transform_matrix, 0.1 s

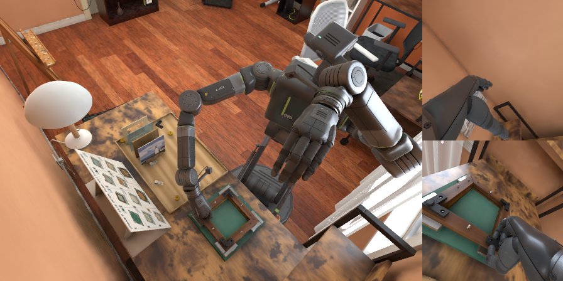R 520 -148 37, -3 -1 -100, 31 95 -2, 6, tips 17 31 106, 18 61 107, 7 45 65, -10 42 58, -22 41 52. L 569 38 710, 59 0 -81, -81 0 -59, 96, tips 15 12 123, 21 -106 124, 4 -106 125, -13 -107 122, -28 -104 102. Base. Camera 893 35 1145, -53 -27 -81, -56 82 8
right matrix: -0.952 0.306 -0.028 0.520 0.306 0.952 -0.010 -0.148 0.024 -0.018 -1.000 0.037; gripper: 0.006; thumb: 0.017 0.031 0.106; index: 0.018 0.061 0.107; middle: 0.007 0.045 0.065; ring: -0.010 0.042 0.058; little: -0.022 0.041 0.052
left matrix: 0.001 -0.810 0.587 0.569 -1.000 0.000 0.003 0.038 -0.002 -0.587 -0.810 0.710; gripper: 0.096; thumb: 0.015 0.012 0.123; index: 0.021 -0.106 0.124; middle: 0.004 -0.106 0.125; ring: -0.013 -0.107 0.122; little: -0.028 -0.104 0.102
base: 0.000 0.000 0.000

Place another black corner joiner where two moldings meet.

right matrix: -0.952 0.306 -0.028 0.520 0.306 0.952 -0.011 -0.148 0.023 -0.019 -1.000 0.036; gripper: 0.011; thumb: 0.017 0.029 0.106; index: 0.017 0.065 0.107; ring: -0.011 0.042 0.058; little: -0.021 0.041 0.052
left matrix: 0.001 -0.810 0.587 0.569 -1.000 0.000 0.002 0.038 -0.002 -0.587 -0.810 0.710
